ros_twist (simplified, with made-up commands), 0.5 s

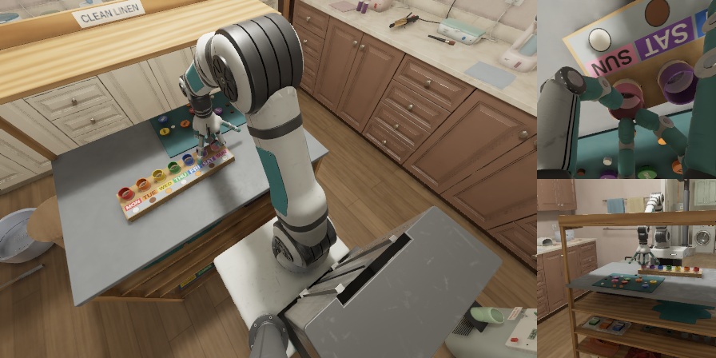R 573 9 63, 0 0 -100, 96 28 0, 20, tips 0 -19 133, 105 -34 136, 10 14 133, -10 14 133, -107 -35 134. Base. Camera -2 147 676, 43 -30 -85, -58 -82 0

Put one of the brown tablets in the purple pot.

twist: {linear: {x: 0.053, y: -0.056, z: 0.021}, angular: {x: 0.01, y: 0.02, z: 0.22}}
gripper: {position: 0.033}
thumb: {thumb_x: 0.000, thumb_y: -0.004, thumb_z: 0.000}
index: {index_x: 0.007, index_y: -0.001, index_z: -0.007}
middle: {middle_x: 0.005, middle_y: 0.005, middle_z: 0.000}
ring: {ring_x: -0.003, ring_y: 0.005, ring_z: 0.000}
little: {little_x: -0.006, little_y: -0.003, little_z: -0.004}
cmd_vel: {linear: {x: 0.000, y: 0.000}, angular: {z: 0.000}}
